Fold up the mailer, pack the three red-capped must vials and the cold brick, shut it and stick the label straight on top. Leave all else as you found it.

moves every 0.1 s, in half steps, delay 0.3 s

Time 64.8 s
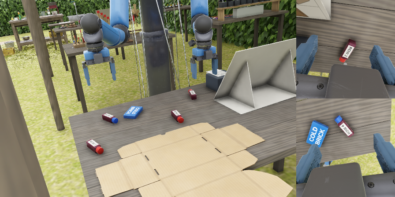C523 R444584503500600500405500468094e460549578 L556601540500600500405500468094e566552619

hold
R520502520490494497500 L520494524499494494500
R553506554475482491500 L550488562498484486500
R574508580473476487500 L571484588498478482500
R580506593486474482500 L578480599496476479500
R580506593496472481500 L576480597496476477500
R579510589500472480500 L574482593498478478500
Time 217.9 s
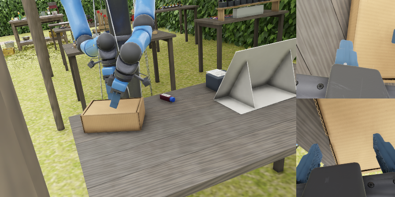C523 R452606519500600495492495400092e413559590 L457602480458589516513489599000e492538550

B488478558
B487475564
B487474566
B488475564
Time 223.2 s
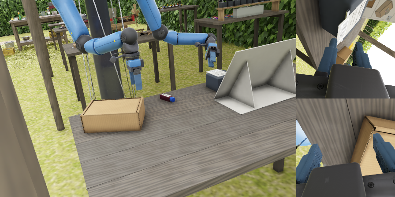C523 R476605538502600495529495405092e412559589 L579612607486540410518411458030e512563650

hold
hold
L500508500
hold
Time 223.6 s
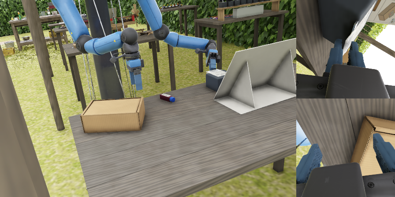C523 R476605538502600495529495405092e413559589 L579615602487538409517410460007e513563649

hold
hold
hold
hold
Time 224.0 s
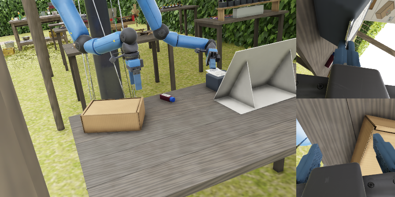C523 R476605538502600495529495405092e412559589 L579614602487537408516409462003e513563649

hold
hold
R474486459500510500460 L500504500
R444472420502522498460 L498496498
R430466404502526498460 L498486496
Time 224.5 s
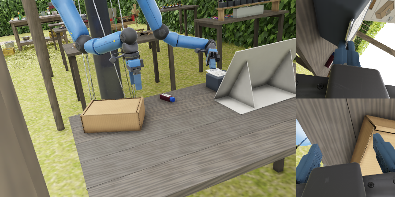C523 R476605538502600495529495405092e412559589 L579614602487536408515409462003e513563649

R430466404500524498500 L498478496
R430464406500524498460 L498462496
R429466408500526498460 L496450496
R430464406500526498460 L496442502496500498500
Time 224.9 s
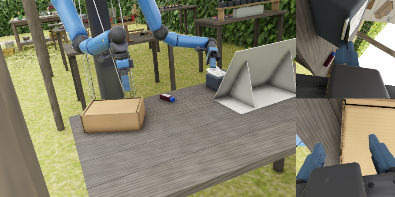C523 R462599519503600496513496401064e410557581 L579611601487538409517410460000e510564649

R435468413502524500460 L492442499492500497500
R459480447500514500460 L461460472494504499500
R488494483498504500460 L426480442498508500500
L409490428498510500500
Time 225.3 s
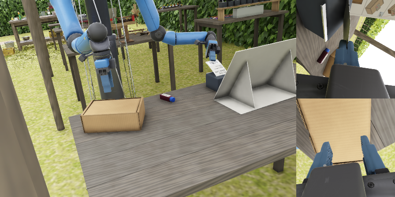C523 R447591499504600497493497400040e407552569 L578599601488537408516409462000e506565648

R500500502 L409490428498512500500
L412492424498512500500
L414492422498510500500
L414494420498510500500
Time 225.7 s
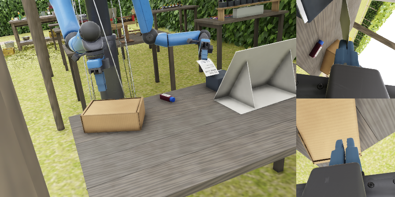C523 R445591497504600496492496400000e406551567 L560596586481536409513409461000e492567646

L416494419498510500500
L414494420498510500500
L412494424498510500500
L407496430498512500500
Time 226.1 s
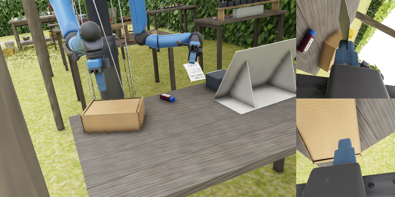C523 R445591497504600496492496400000e406551568 L541594569474535410509408461000e481567648

L402496435498512500500
L398496443498510502500
L395496446498510502500
L395496448498510500500
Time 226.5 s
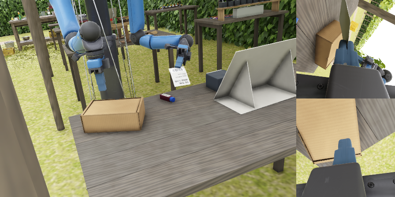C523 R445591497504600496492496400000e406551568 L521593553467535412506408461000e477567652

L395498450498510500500
L393498452498512500500
L393498452498512500500
L393498452498510500500
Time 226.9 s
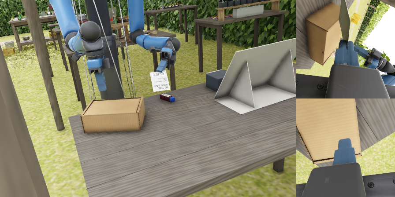C523 R445591497504600496492496400000e406551568 L498592541460534415503408462000e477567658

L392498454498510500500
L392498454498512500500
L393498452498512500500
L393498452500510500500
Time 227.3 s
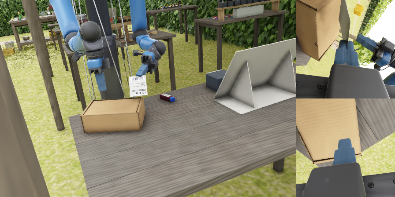C523 R445591497504600496492496400000e406551568 L474592531454533418500407463000e482567657

L398498457500510500500
L437498473
L479500490
hold
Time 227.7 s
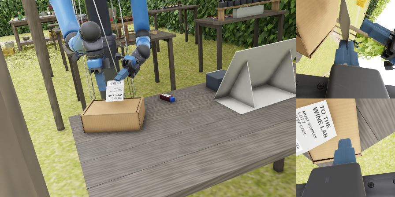C523 R445591497504600496492496400000e406551568 L451591521447532421497407464000e484568647

hold
hold
hold
L498522500
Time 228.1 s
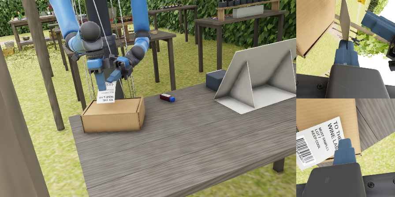C523 R445591497504600496492496400000e406551568 L448591520447532422497407464000e484568646

R500504500 L498542500498500500500
R500528500 L498548500
R500554502 L498548500498500500500
R500566502 L498548500
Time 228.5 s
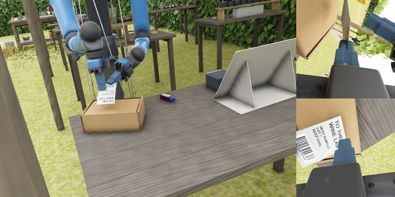C523 R445591497504600496492496400000e406552568 L448596520447532422497407464000e484568645

R500566500500500500500 L500544500498500500500
R498562500 L500526500
R498552500 L500508500500500500514
R500540500
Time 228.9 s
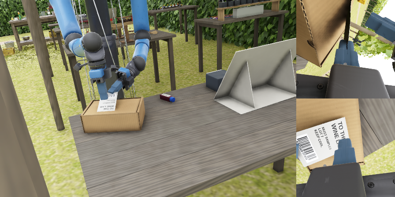C523 R445604497503600496492497400000e406553569 L448606520446530421497406466000e484567643

R500526502
R500512502
hold
hold
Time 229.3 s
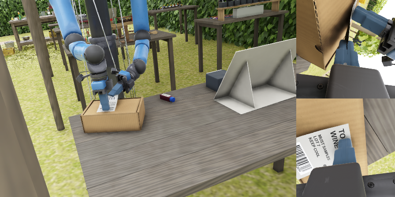C523 R445613497503600496492497400000e405553570 L448607520446530421497406466010e484567643

hold
hold
hold
L505498507
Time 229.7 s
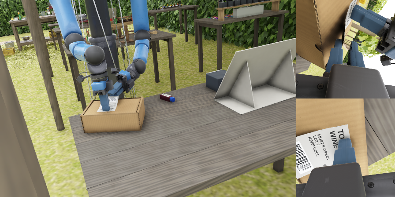C523 R445613497503600496492496400000e405553570 L448607520446530421497406466014e484567643

L512496519
L524496539502500500500
L532502554506500501500
R500496504 L520524553
R501490510 L500544540502500498500
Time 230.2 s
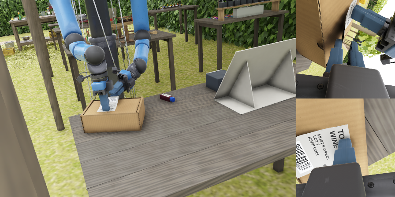C523 R445613497503600496492496400000e405553570 L450607523446530421497406466014e484568648

R502492522 L485552512
R503502532 L479548488
R501512524 L486528484
R501514510
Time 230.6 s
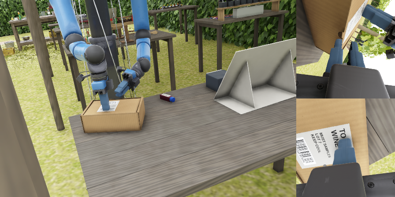C523 R445612499503600496492496400000e405554572 L452613533447533422497407463014e485567654

R501498506 L500500500502500500500
R501490512
R502492522
R503502530
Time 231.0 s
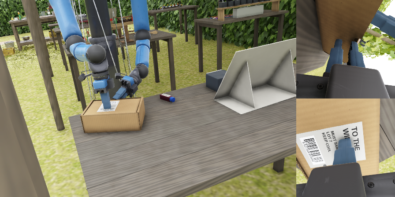C523 R446613503503600496492496400000e404556575 L450618531447533422496407463014e485567650

R503510525
R501512512
R499500506
R499490510
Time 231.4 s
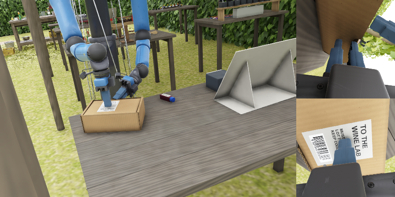C523 R446613508503600496492496400000e403558579 L450618531447534422497407462014e485567650

R502492520
R503502532
R503510526
R501512512
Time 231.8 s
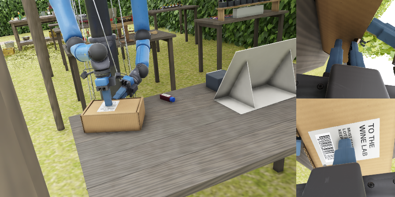C523 R446612510503600496492496400000e402559581 L450618531447534422497407462014e485567650

R502498504
R501490510
R502492520
R503502532
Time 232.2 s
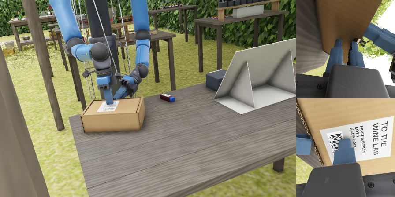C523 R447614514503600496492496400000e401560584 L450618531447534422497407462014e485567650

R501512526
R501514510
R500510502
R500506498
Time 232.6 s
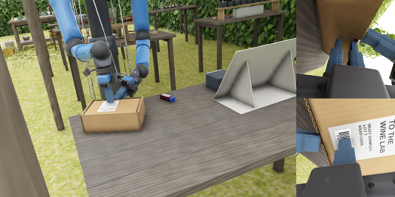C523 R447613519503600496492496400000e400562587 L450618531447534422497407462014e485567650

R498494486492500501500
R496482465478500502500
R495478435466500502500
R493484415457500503500
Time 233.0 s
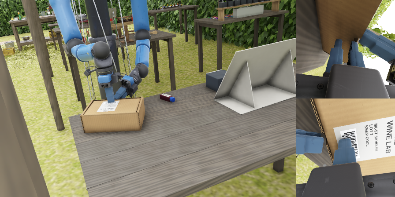C523 R447614519503600495492495400000e400562588 L450618531447534422497407462014e484567650

R493496419453500505500
R495506437455500503500
R498510466472500501500
R499510490
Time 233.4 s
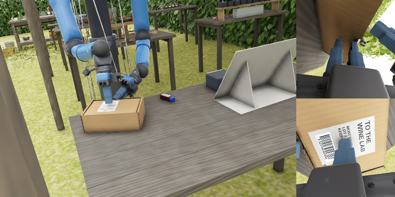C523 R446611505501595469492469405000e399562589 L450618531447534422497407462014e485567650

hold
hold
R505502470 L505500470
R510502441 L511500439
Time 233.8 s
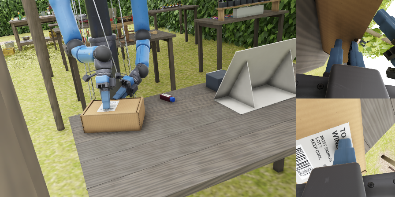C523 R445612498500588453493453412000e398563590 L450618531447534422497407462014e485567650

R514504425 L514500425
R514504423 L514502423
R512504425 L512502425500500500500
R510504429 L512502429
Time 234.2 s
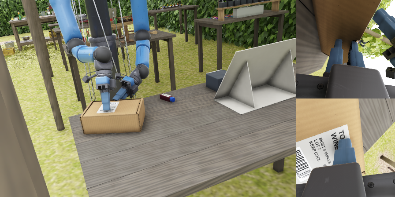C523 R447612491500588453493453412000e403559582 L451618523447533422497407463014e484567640

R512504429 L514500429
R514504427 L514500427
R512504427 L512502425
R511498435502500500500 L513500437
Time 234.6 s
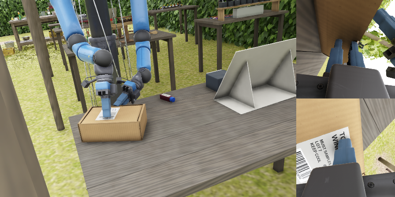C523 R450612475500588453493453412000e409551568 L454618507446533422497407463014e485564623

R501468470512500499500 L511492495
R489434513525500497540 L506478557
R479424548535500496540 L500446570
R471426567541500496540 L499412550498500500540
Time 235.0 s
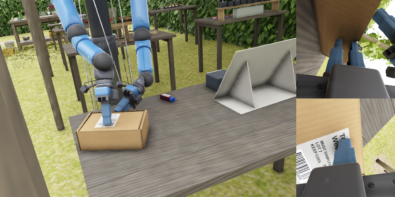C523 R452612461499589455493455411000e414538554 L457617494446533422497407463014e486561612

R464432569545500497540 L499402530500500500540
R467444561543500497540 L500410520500500500540
R480468536528500499540 L501446508500500502540
R493490513512500499533 L500482502500500502535
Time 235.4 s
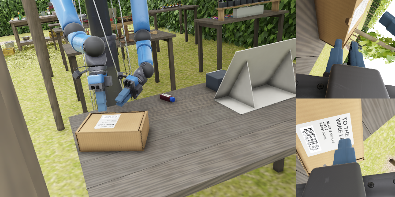C523 R447596471502598480491480402002e410539554 L457604506447533422496407463014e485566630

hold
hold
L500500502
hold
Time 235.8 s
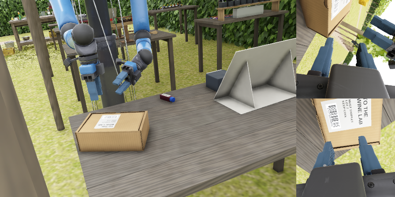C523 R443590477504600496491497400056e409539552 L458594507447533422497407462056e485567633

hold
hold
hold
R469480491 L534516542516508478500
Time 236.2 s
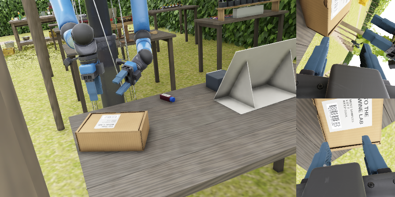C523 R443590477503600496491497400056e409539552 L458594508447533422497407463056e485566633

R436460481 L567532584535512455500
R422452477 L586540600542512446500
R428456478 L586540600542514446504
R457474485 L588540600542514446500
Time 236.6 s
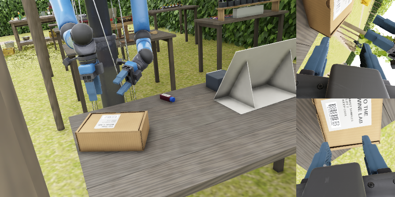C523 R439587475503600496491497400056e406539551 L463597514448545427485412455056e485567637

R487492495 L590540602542512444500
L592538602542512444500
L594534603544514446500
L593530605544514446500
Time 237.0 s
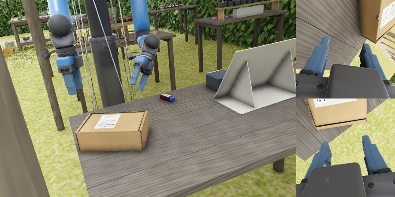C523 R426580472504600497491497400056e402538549 L481605535468581451450442436060e485567642

L586526598540512450500
L552516560526508467500
L518506522
hold
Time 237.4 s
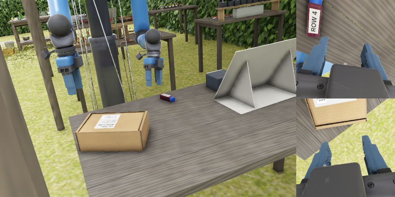C523 R427580472503600497491497400056e402538549 L501612557501598481429488431060e484568646

hold
hold
hold
L514530483
